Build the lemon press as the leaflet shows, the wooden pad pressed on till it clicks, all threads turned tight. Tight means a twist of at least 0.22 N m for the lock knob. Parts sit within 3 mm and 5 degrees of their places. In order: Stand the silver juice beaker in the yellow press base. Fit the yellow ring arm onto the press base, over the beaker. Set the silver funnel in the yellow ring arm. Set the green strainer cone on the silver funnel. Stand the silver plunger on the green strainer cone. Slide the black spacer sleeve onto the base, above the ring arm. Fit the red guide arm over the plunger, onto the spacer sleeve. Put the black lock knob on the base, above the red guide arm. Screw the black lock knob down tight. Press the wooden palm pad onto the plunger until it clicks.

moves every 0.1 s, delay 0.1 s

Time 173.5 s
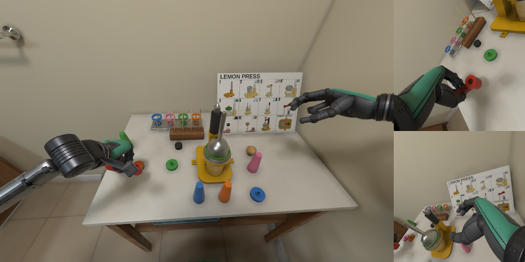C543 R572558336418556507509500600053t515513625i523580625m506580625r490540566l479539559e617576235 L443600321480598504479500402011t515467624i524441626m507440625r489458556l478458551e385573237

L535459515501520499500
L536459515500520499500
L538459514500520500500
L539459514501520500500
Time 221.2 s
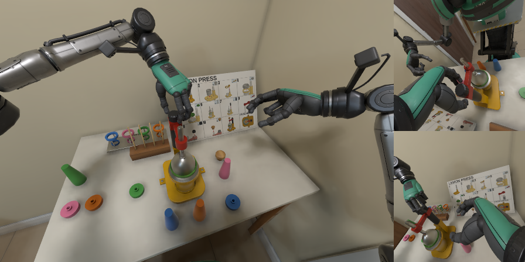C543 R542558332418556487484500599053t515513625i523580625m506580625r490540566l479539559e601590253 L485562338499600500417499556046t515483624i523421625m506423625r490459560l478459553e417527290

L500500499501443500500i500502500r500500502l501502503
L500499499501443499500i500501500r500500502l501501504
L501498499501444499500l501500502e474478474
L500498498501445499500r500500502
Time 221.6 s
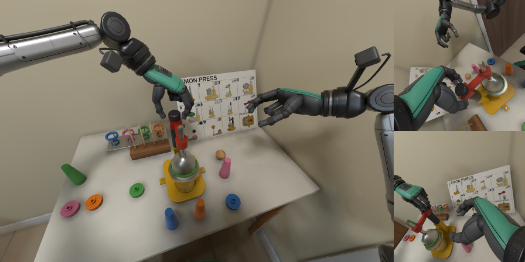C543 R542558332418556487484500599053t515513625i523580625m506580625r490540566l479539559e602590253 L484562338499600500402499481045t515484624i523423625m506423625r490459564l479461558e400523279

L500499499500447500500l500500501
L501499499500448500500e506470493
L501499500500449500500
L501498500501447500500
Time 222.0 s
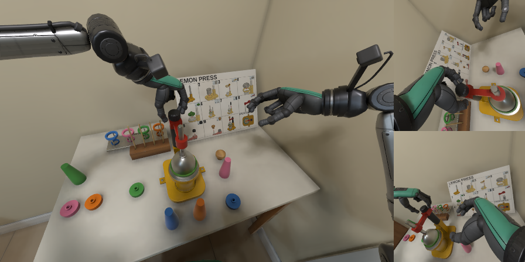C543 R542558332418556487484500599053t515513625i523580625m506580625r490540566l479539559e602589253 L485562337500600499448499414045t515484624i523423625m506423625r490459566l478461560e399509273

L501499500501445501500e533473512
L501499500501443501500
L500499501500443501500e550477517
L500499500500443501500
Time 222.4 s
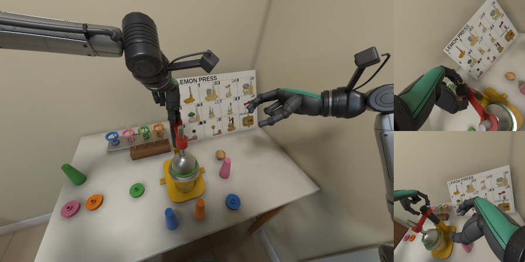C543 R542558332418556487484500599053t515513625i523580625m506580625r490540566l479539559e602590253 L485562337501600500512500401045t515484624i523423625m506423625r490459566l478461560e409502277

L501499500500443501500
L501499500500443501500e551500517
L501500500499443501500
L501500499499443501500e545509513
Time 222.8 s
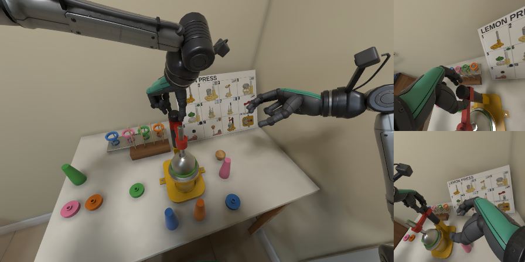C543 R542558332418556487484500599053t515513625i523580625m506580625r490540566l479539559e601590253 L485561338501600501579500439045t515484624i523423625m506423625r490459566l478461560e429498284

L501500499499443501500e544507508
L501499499500450501500e538504504
L501499500500461500500
L500499499500476500500
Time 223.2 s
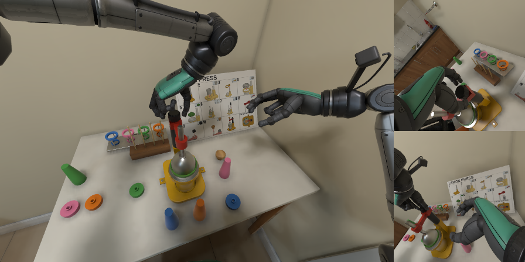C543 R542558332418556487484500599053t515513625i523580625m506580625r490540566l479539559e601590253 L485562337500600500599500512045t515484624i523423625m506423625r490459566l478461560e446500287

hold
hold
L500500500
Lm500501500
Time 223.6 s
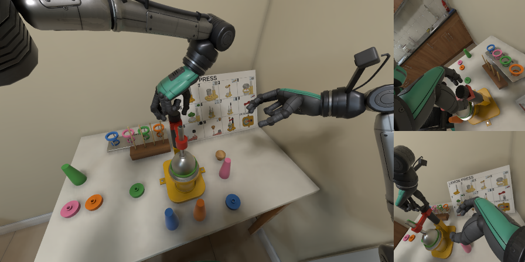C543 R542558332418556487484500599053t515513625i523580625m506580625r490540566l479539559e601590253 L485562337500600500595500533045t515484624i523423625m506423625r490459566l478461560e449503289

L500500500500500500500t500495500i500505500m500505500
L500501500m500505500
Li500505500m500505500
Lt500496500i500505500m500505500
Li500505500m500505500
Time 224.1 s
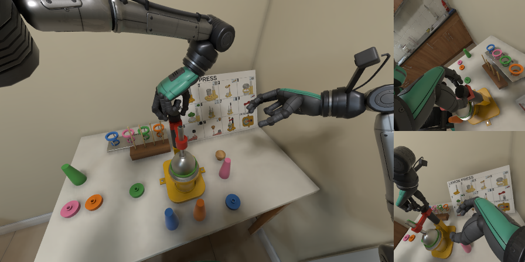C543 R542558332418556487484500599053t515513625i523580625m506580625r490540566l479539559e601590253 L485562337500600500594500533036t515479624i523428625m506428625r490459566l478461560e449503289

Lt499496500i500505500m500505500
L500499500500507500500t499501500i500505500m500501500
L500499500500518500500t500499500i500501500m500502499e498486493
L500499499500532500500t500491498i500503499m500505498r500500499l501499499
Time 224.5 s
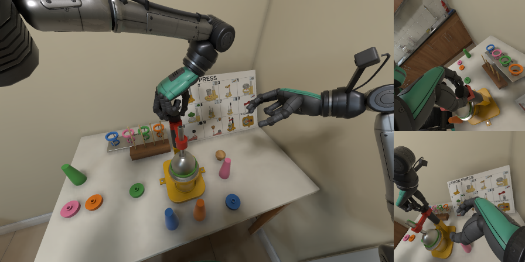C543 R542558332418556487484500599053t515513625i523580625m506580625r490540566l479539559e601590253 L485562337500600500595500530031t515478625i523433626m506431626r490459566l478461560e449503289

L500499499500545499500t501483496i499507498m500509497r500500497l501500497
L499499499499553499500m500507497
L499499499499556500500t500483496i499508498m499508497r500500497l501500497
L499499499500557500500t500481495i499509497m499509497r500500497l501499497
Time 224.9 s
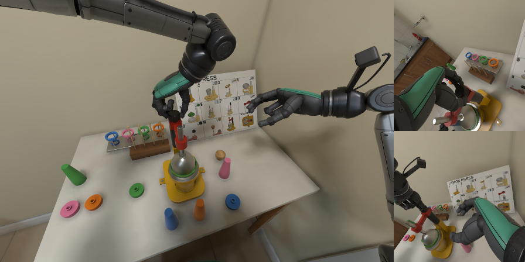C543 R542558332418556487484500599053t515513625i523580625m506580625r490540566l479539559e601590253 L485562337500600500596500473028t517476624i524433625m507432625r490459564l479461557e440495284

L499499499500557499500t499479494e450496484
L498500498500556499500i499509497m500509497r500500497l500500498
L498500498500556499500l500500498
L498500499499556499500t498480495r500499497l500500498e448518484
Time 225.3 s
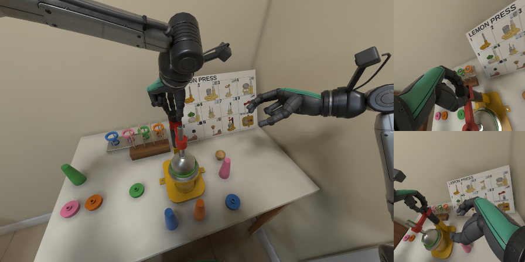C543 R542558332418556487484500599053t515513625i523580625m506580625r490540566l479539559e601590253 L485562337500600500548500412028t518476624i524433625m506433625r490459561l479460554e421494278

L498500499499557499500
L498501499500555499500t497481495i498511498r500499497l500499498
L498501499500552499500e469527491
L497501500499550499500
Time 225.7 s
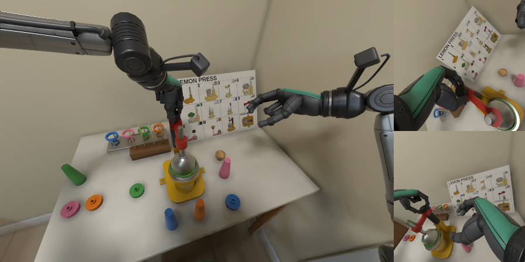C543 R542558332418556487484500599053t515513625i523580625m506580625r490540566l479539559e601590253 L485562337500600500472500404028t518475624i524432625m506432625r490459558l479460552e403503273

L498501500499549499500i499512496r500499499l500499499e485535504
L497502501499549499500
L497502501499551499500
L498502501499553500500
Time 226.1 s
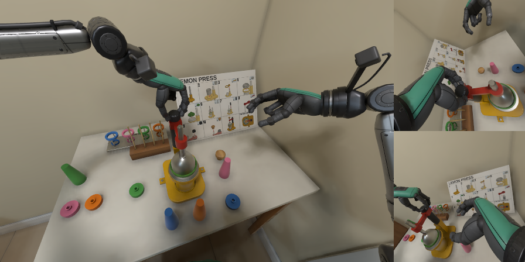C543 R542558332418556487484500599053t515513625i523580625m506580625r490540566l479539559e601590253 L485561337499600500417500444027t517475624i524432625m506432625r490458556l478459551e397515274

L498502502498555500500t496481494r500499500
L498501502498556500500
L498501502498557499500e544511529
L499501502498556499500
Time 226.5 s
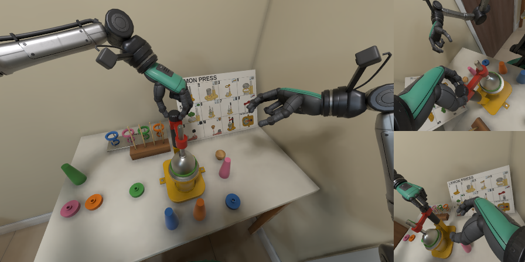C543 R542558332418556487484500599053t515513625i523580625m506580625r490540566l479539559e601590254 L485561338499600501401499516027t517475624i524432625m506432625r490457556l478459550e406525284

L499501502499547500500
L499500501499536500500
L499500501499521500500t493482495i498512497
hold
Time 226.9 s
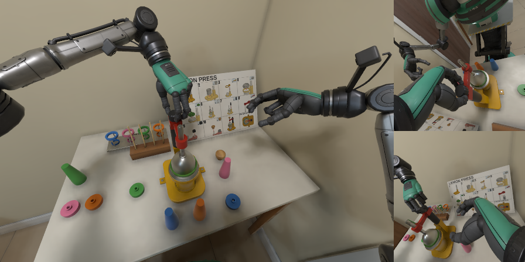C543 R542558332418556487484500599053t515513625i523580625m506580625r490540566l479539559e601590253 L485561338500600501431500573027t518474624i524432625m506432625r490457556l478459550e422527292

hold
hold
L500500501t495490497i499507498m501506498
Lt500499500i500501500m500501500
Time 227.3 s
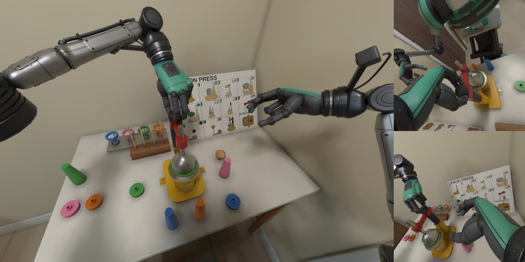C543 R542558332418556487484500599053t515513625i523580625m506580625r490540566l479539559e602590254 L485561338501600500437500578027t518474624i524432625m505432625r490457556l478459550e425527293

Lt500501500i500499500m500499500
Lt499501500i500498500m500498500
Lt498502500i500498500m500498500
L499500500500498501500t499503500i500498500m500497500
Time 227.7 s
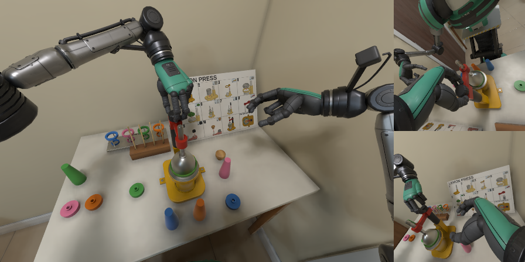C543 R542558332418556487484500599053t515513625i523580625m506580625r490540566l479539559e601590253 L485561338500600500437500578032t519476624i524429625m505430625r490457556l478459550e425527293

L500500500500489501500t498507500i500494500m500493500r500501502l500500502e490496496
L499500500500477500500t498506500r500500504l500501503
L499500499500463500500t497504500m501496500r500501504l501502506
L498501499500451500500i500499500r500503505l500501503e453499479
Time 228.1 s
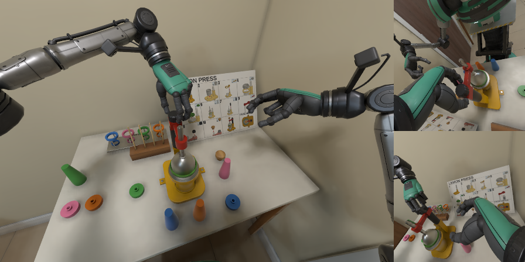C543 R542558332418556487484500599053t515513625i523580625m506580625r490540566l479539559e601590253 L485562338500600500422500562044t517483624i524423625m505423625r490457559l478459553e421526292

L499500499501445500500r500503504
L499500499501444500500r500501504l500500502e457489471
L500499499501444499500r500499503
L500499499501444499500r500500502e474475473
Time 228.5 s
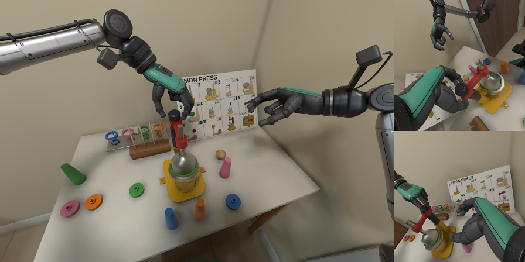C543 R542558332418556487484500599053t515513625i523580625m506580625r490540566l479539559e602590253 L484562338499600500400499492045t515483624i524423625m506423625r490460564l478460556e404524282

L501499498501446499500l500500502
L501498499501448500500r500500501
L501499499501449500500e506470492
L501499500501449500500l501501501
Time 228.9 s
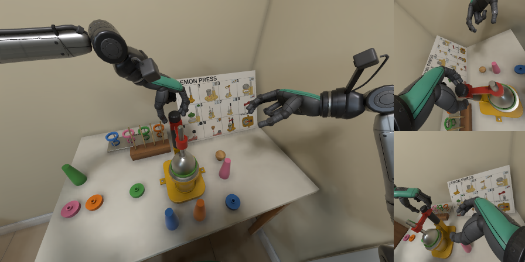C543 R542558332418556487484500599053t515513625i523580625m506580625r490540566l479539559e601590253 L484562338500600500433500426045t515483624i524423625m506423625r490460566l478460559e397514273

L500499500500448500500e524470504
L500498500500446501500
L500498500500444501500
L501498501501443501500e549478517
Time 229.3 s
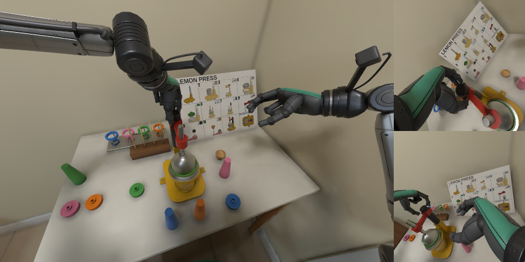C543 R542558332418556487484500599053t515513625i523580625m506580625r490540566l479539559e602590253 L484562337501600499499499400045t515483624i524423625m506423625r490460566l479461559e405502274

L501499500501443501500
L501499500500444502500e554490517
L501500499499444501500
L501499500499444501500
